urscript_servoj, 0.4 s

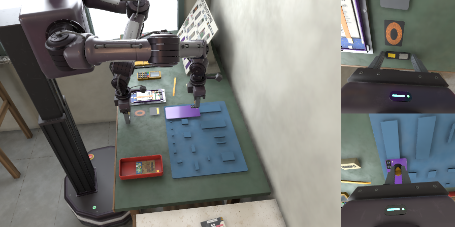R joints 96 24 -125 81 -59 10 -23, 535 -161 71, 0 0 -100, -15 -99 0, 16. L joints 77 -13 -118 100 -67 -17 14, 221 -90 12, 0 0 -100, -16 -99 0, 75. Torso joints 838. Base. Camera 209 -1009 947, 16 67 -72, 97 -26 -2
servoj([1.6818, 0.4254, -2.1822, 1.4163, -1.0232, 0.1780, -0.4079]) # right
rq_move(217) # right
servoj([1.3515, -0.2315, -2.0626, 1.7451, -1.1736, -0.2885, 0.2423]) # left
rq_move(81) # left
set_torso([0.838])
set_base([0.000, 0.000, 0.0000])

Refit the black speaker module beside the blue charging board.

rq_move(255) # right
servoj([1.3520, -0.2301, -2.0618, 1.7470, -1.1745, -0.2873, 0.2427]) # left
rq_move(102) # left
set_base([0.000, 0.000, 0.0001])
